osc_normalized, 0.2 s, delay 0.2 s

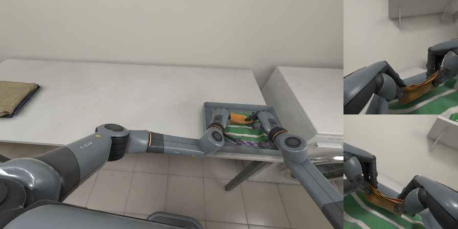R 591 -287 893, 49 29 -82, 85 7 53, 1, tips 16 33 125, 24 50 125, 6 51 127, -13 47 121. L 591 -190 892, 50 -45 -74, -84 -6 -53, 1, tips 16 -34 125, 24 -50 125, 6 -53 126, -13 -48 121. Base. Head 9 52. Camera 125 11 1466, 61 9 -78, 15 -99 0

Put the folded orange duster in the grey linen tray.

[-0.035, -0.005, -0.028, 0.000, 0.000, 0.000, 1.00, 0.000, 0.000, 0.000, 0.000, 0.000, 0.000, 0.000, 0.000, 0.000, 0.000, 0.000, 0.000, -0.037, -0.006, -0.027, 0.000, 0.000, 0.000, 1.00, 0.000, 0.000, 0.000, 0.000, 0.000, 0.000, 0.000, 0.000, 0.000, 0.000, 0.000, 0.000, 0.000, 0.000, 0.000, 0.000, 0.000]
